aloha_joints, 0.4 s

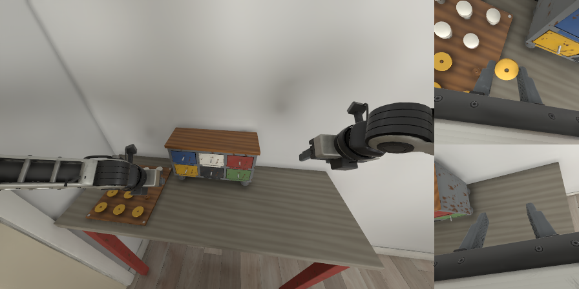R joints 121 57 -122 125 66 -62 -107, 472 -216 236, 56 2 -83, 5 -100 0, 62. L joints 92 72 -122 129 35 -57 -91, 418 282 97, 55 3 -83, 16 -98 7, 36. Torso joints 480. Base. Camera 125 14 526, 78 12 -62, 16 -99 0
[1.613, 1.249, -2.121, 2.259, 0.606, -0.998, -1.583, 0.33, 2.105, 0.986, -2.134, 2.187, 1.157, -1.079, -1.870, 0.57, 0.480, 0.000, 0.000, 0.000]

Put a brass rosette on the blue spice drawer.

[1.295, 1.090, -2.100, 2.332, -0.320, -1.321, -1.071, 0.25, 2.104, 0.987, -2.134, 2.187, 1.156, -1.079, -1.870, 0.57, 0.480, 0.000, 0.000, 0.000]
